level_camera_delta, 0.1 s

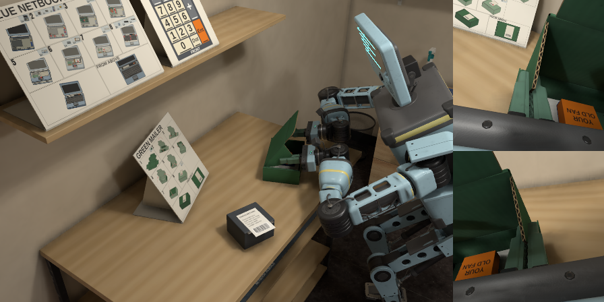R 235 972 1585, -95 19 25, 26 3 97, 2. L 191 975 1400, -96 19 19, 18 -2 98, 2. Base. Camera 1075, -1 55 83, 100 2 0

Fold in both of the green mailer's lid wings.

R498504498500499498498 L499501501499501500498 B500500500
